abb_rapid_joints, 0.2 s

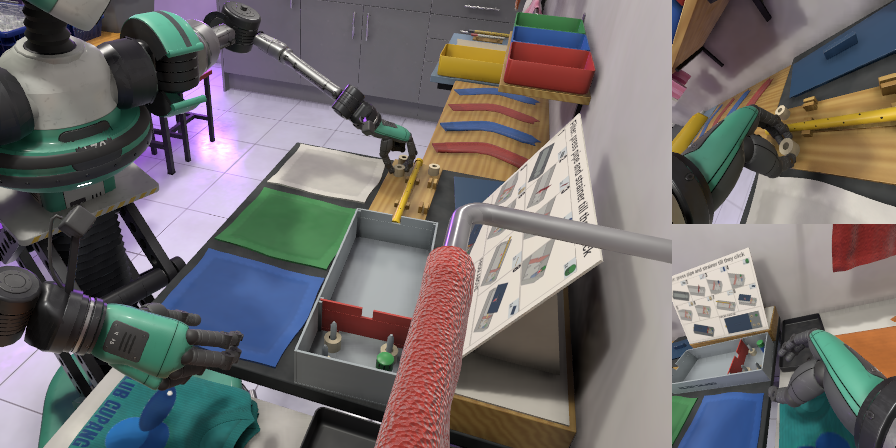R joints 138 46 -147 102 -164 -16 -27, 567 -97 181, -11 78 -62, 99 14 0, 50, tips 15 14 125, 24 79 126, 6 79 125, -10 40 66, -21 39 60. L joints 94 120 -108 111 34 -43 76, 326 661 30, 12 15 -98, -59 -79 -19, 20, tips 15 -28 124, 24 -63 125, 6 -62 125, -10 -41 58, -22 -41 52. Torso joints 225. Base. Camera 969 -353 664, -53 63 -57, 75 66 4
T_ROB_R: MoveAbsJ [138.1,46.1,-147.5,101.6,-163.8,-16.4,-26.8], vmax, fine, tool0;
T_ROB_R: g_MoveTo 50.5;
T_ROB_R: Set_thumb [15.1,13.7,124.7];
T_ROB_R: Set_index [23.9,79.2,125.6];
T_ROB_R: Set_middle [6.3,79.1,125.4];
T_ROB_R: Set_ring [-9.8,40.3,65.8];
T_ROB_R: Set_little [-21.4,38.8,59.9];
T_ROB_L: MoveAbsJ [94.2,120.0,-107.8,111.5,33.8,-43.3,75.5], vmax, fine, tool0;
T_ROB_L: g_MoveTo 19.8;
T_ROB_L: Set_thumb [14.9,-27.8,124.2];
T_ROB_L: Set_index [24.1,-63.1,125.4];
T_ROB_L: Set_middle [6.4,-62.2,125.3];
T_ROB_L: Set_ring [-10.0,-41.1,57.7];
T_ROB_L: Set_little [-21.7,-40.9,52.2];
Set_torso [224.5];
Set_base [0.0,0.0,0.0];

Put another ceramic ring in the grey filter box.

T_ROB_R: Set_thumb [14.8,13.5,124.4];
T_ROB_R: Set_index [23.1,79.2,126.0];
T_ROB_R: Set_middle [6.5,79.0,125.5];
T_ROB_R: Set_ring [-9.8,40.4,65.8];
T_ROB_R: Set_little [-21.2,38.8,60.0];
T_ROB_L: g_MoveTo 5.1;
T_ROB_L: Set_thumb [16.9,-42.8,120.2];
T_ROB_L: Set_index [22.9,-55.1,123.4];
T_ROB_L: Set_middle [6.1,-56.4,123.2];
T_ROB_L: Set_ring [-10.0,-41.9,56.1];
T_ROB_L: Set_little [-21.4,-41.1,51.5];
